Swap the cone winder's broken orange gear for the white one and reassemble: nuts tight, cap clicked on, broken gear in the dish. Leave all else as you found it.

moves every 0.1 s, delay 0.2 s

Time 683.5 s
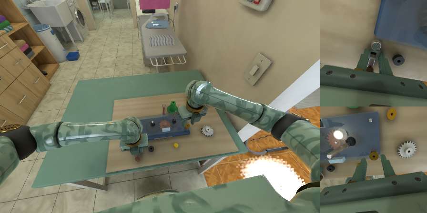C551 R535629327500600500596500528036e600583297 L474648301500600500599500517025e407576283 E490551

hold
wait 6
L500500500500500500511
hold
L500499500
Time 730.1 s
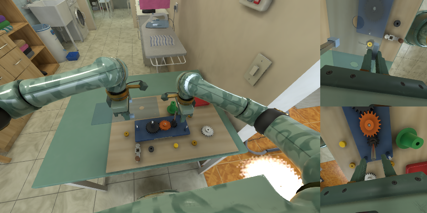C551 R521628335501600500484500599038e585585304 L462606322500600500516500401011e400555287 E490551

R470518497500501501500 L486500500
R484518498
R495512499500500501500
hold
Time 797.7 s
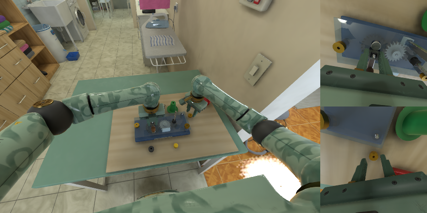C551 R546643353500600500439500579035e590591296 L491635331500600500599500516036e431566296 E490551

L500497499500501500500
L500487499500504500500
L500476498500510500500
L500469490500524499500
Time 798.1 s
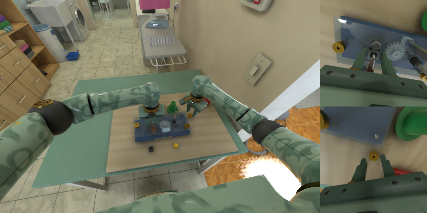C551 R546643353500600500439500579035e590591296 L491633331500600500599500514037e430565296 E490551

L499470479500538499500
L498485468499546500500
L498504460499549500500
L499518458499549500500
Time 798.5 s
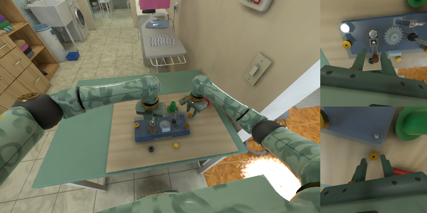C551 R546643353500600500439500579035e590591296 L491623324500600500594500467037e425561296 E490551

L499525460500546500500e492527487
L499531467500530500500e495529486
L499534474499513500500e498527487
L499531484
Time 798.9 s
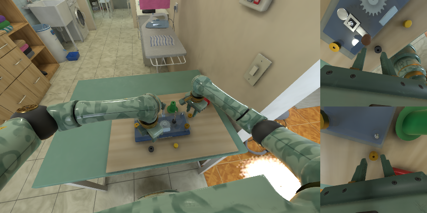C551 R546644353500600500439500579035e590591296 L491632308500600501558500419037e421571291 E490551

R500499500 L499523493500500501500
L500512498
L500504499
hold
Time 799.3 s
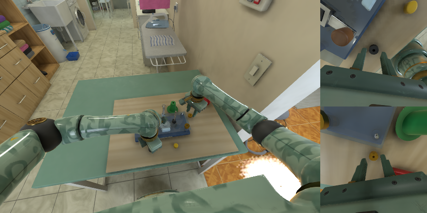C551 R546643353500600500439500579035e590591296 L491642304500600500556500417037e421577288 E490551

hold
R500507499 L500507499
R500514499 L499514499
R500516499 L499516498
R500513500 L500513499
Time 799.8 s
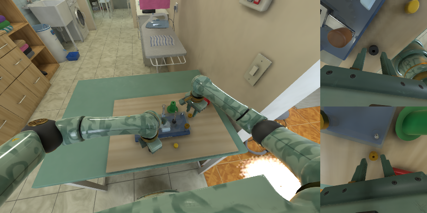C551 R546645353500600500439500579035e589592295 L490644303500600500556500417037e422579287 E490551

R500507500
L500502500
hold
hold
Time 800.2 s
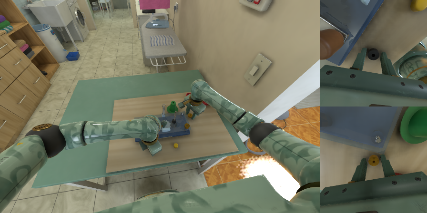C551 R546650353500600500439500579035e588593295 L490649303500600500556500417037e422581286 E490551

R501500500500500500464 L500499500500500499463
hold
L500500499500500500500
R500499499 L500500499
R500497499 L500497500500498500500
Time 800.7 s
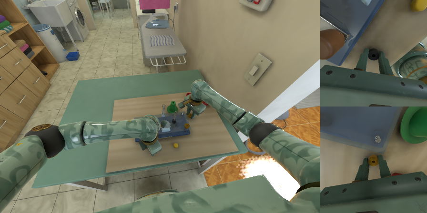C551 R546650353500600500439500579024e589593295 L490649303500600500556500417026e422582286 E490551

R499485499 L500486500500488500500
R497471499500499500500 L500472501500475500500
R493462498500495500500 L501461505501461500500
R489461495500488500500 L501455509500452501500
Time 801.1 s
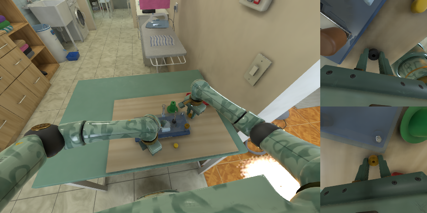C551 R546648353500600500439500579024e589592295 L490647303500600500562500421026e421580286 E490551

R488470495499472500500e498492509 L501455515500448501500
R489481496499456499500e494497506 L501459522500446500500
R489490496500448499500e493500503 L502469532500446500500
R489491496500447500500e493501502 L502478540500447500500
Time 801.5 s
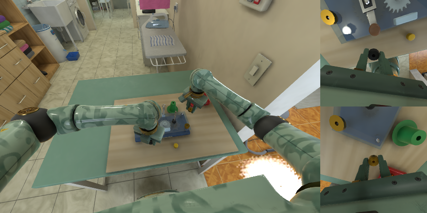C551 R541632352500600500419500558024e590588299 L491627308500600500599500483026e421564294 E490551

R488493496500447500500 L502490544500448500500
R487495496500447500500 L502500543501450500500
R487497495500447499500 L501510531501459500500e514503502
R487498495500448500500 L501516516501472500500
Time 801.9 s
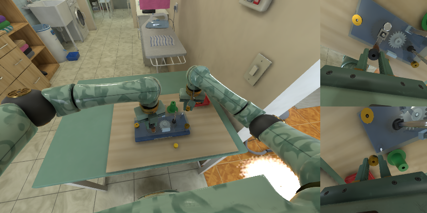C551 R537629350500600500401500485024e587588300 L491620325500600499583501556026e427557298 E490551

R490503496500452500500 L500513504501486500500
R494508497500460500500e491510495
R497507498500476500500e493509495
L500500500
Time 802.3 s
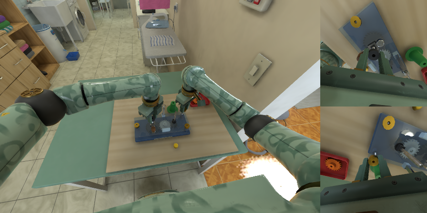C551 R532629349500600500430500429024e584590300 L492625331500600500559500581026e429559298 E490551

hold
R500499500
L500500499
R500501500 L500502499
